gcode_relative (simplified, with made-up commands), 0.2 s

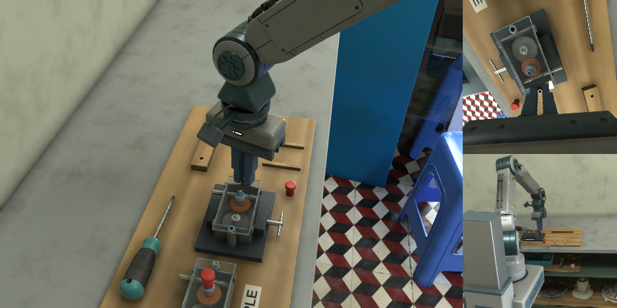R 587 12 891, 0 1 -100, 99 -16 0, 8. Camera 414 541 1438, 26 -70 -67, -94 -34 -1

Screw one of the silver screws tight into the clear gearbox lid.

G91 G1 X0.0 Y-0.1 Z0.0 A0.4 B0.4 C-22.5 S0.0
